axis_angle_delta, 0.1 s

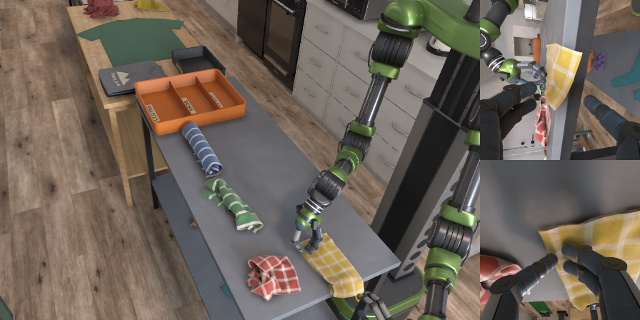R 570 137 21, 8 31 -95, -99 9 -6, 5, tips 0 -12 145, 12 11 147, -12 11 146. L 515 377 15, 2 -98 -22, -1 22 -98, 58, tips 0 38 146, 12 -37 147, -12 -37 147. Base. Camera 1146 742 1083, -34 -67 -65, -91 41 5

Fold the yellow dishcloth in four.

right position: -0.1 0.5 -0.4; rotation: 0.87 0.28 0.41 0.1; gripper: 0.8; thumb: 0.0 0.0 0.0; index: 0.0 0.5 0.1; middle: 0.0 0.0 0.0
left position: 0.2 -0.5 -1.0; rotation: -0.99 -0.11 0.00 4.1; gripper: 6.0; thumb: 0.0 0.1 0.0; index: 0.0 -0.1 0.0; middle: 0.0 -0.1 0.0
base: 0.0 0.0 0.0
